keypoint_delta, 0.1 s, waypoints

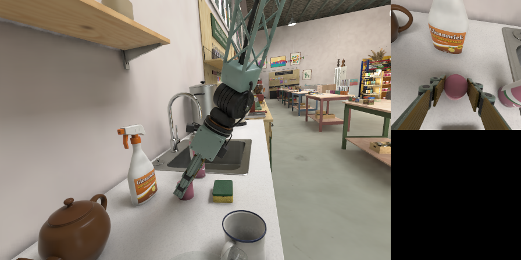R -70 315 572, -51 84 18, 33 0 94, 56. Camera 355, -2 21 98, 100 10 0

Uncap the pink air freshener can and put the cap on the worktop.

R499504500503500504500500495
